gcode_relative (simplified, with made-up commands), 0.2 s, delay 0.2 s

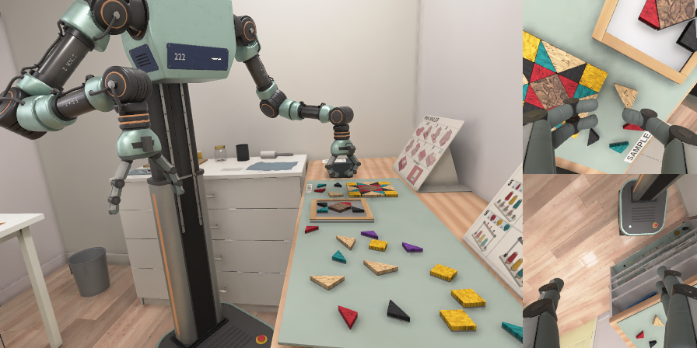R 285 -317 212, 0 0 -100, 0 100 0, 126, tips 0 -75 146, 12 74 147, -12 74 147. L 371 428 83, 0 0 -100, -60 -80 0, 29, tips 0 24 130, 12 -22 131, -12 -22 131. Base. Camera 888 -605 390, -66 72 -24, 75 66 -8

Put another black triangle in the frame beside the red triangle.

T2 G91 G1 X-25.2 Y32.6 Z-15.1 A-0.1 B0.1 C-2.7 S28.8
